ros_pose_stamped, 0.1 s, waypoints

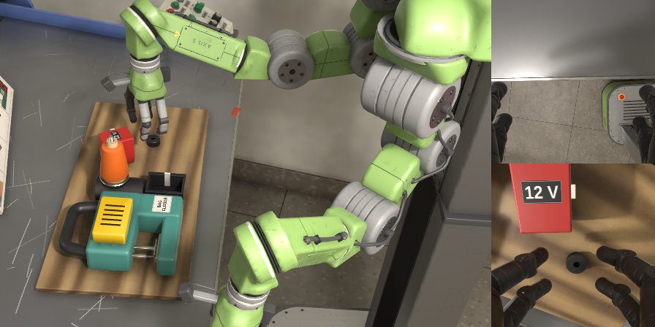R 532 -117 75, 1 0 -100, 48 -88 1, 47, tips 18 -32 147, 18 31 147, -18 31 147, -18 -32 147. L 340 448 87, 20 0 -98, -8 -100 -1, 126, tips 18 74 147, 18 -74 147, -18 -74 147, -18 74 147. Base. Camera 339 1061 1008, -2 -75 -66, -100 -3 6
right_pose: {position: {x: 0.5320, y: -0.1174, z: 0.0751}, orientation: {x: 0.969, y: 0.247, z: 0.006, w: 0.004}}
right_gripper: {position: 0.0472}
right_thumb: {thumb_x: 0.0184, thumb_y: -0.0318, thumb_z: 0.1469}
right_index: {index_x: 0.0184, index_y: 0.0314, index_z: 0.1468}
right_middle: {middle_x: -0.0184, middle_y: 0.0314, middle_z: 0.1467}
right_ring: {ring_x: -0.0184, ring_y: -0.0315, ring_z: 0.1467}
left_pose: {position: {x: 0.3398, y: 0.4484, z: 0.0871}, orientation: {x: -0.994, y: 0.040, z: -0.100, w: 0.003}}
left_gripper: {position: 0.1261}
left_thumb: {thumb_x: 0.0184, thumb_y: 0.0740, thumb_z: 0.1466}
left_index: {index_x: 0.0184, index_y: -0.0741, index_z: 0.1465}
left_middle: {middle_x: -0.0184, middle_y: -0.0741, middle_z: 0.1465}
left_ring: {ring_x: -0.0184, ring_y: 0.0741, ring_z: 0.1465}
base: {forward: 0.0000, left: 0.0000, turn_left: 0.000}

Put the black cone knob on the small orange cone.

right_pose: {position: {x: 0.5353, y: -0.1214, z: 0.0638}, orientation: {x: 0.966, y: 0.259, z: 0.002, w: 0.000}}
right_gripper: {position: 0.0477}
right_thumb: {thumb_x: 0.0184, thumb_y: -0.0320, thumb_z: 0.1469}
right_index: {index_x: 0.0184, index_y: 0.0317, index_z: 0.1468}
right_middle: {middle_x: -0.0184, middle_y: 0.0318, middle_z: 0.1468}
right_ring: {ring_x: -0.0184, ring_y: -0.0319, ring_z: 0.1468}
left_pose: {position: {x: 0.3399, y: 0.4492, z: 0.0867}, orientation: {x: -0.994, y: 0.040, z: -0.101, w: 0.003}}
base: {forward: -0.0003, left: -0.0002, turn_left: 0.000}
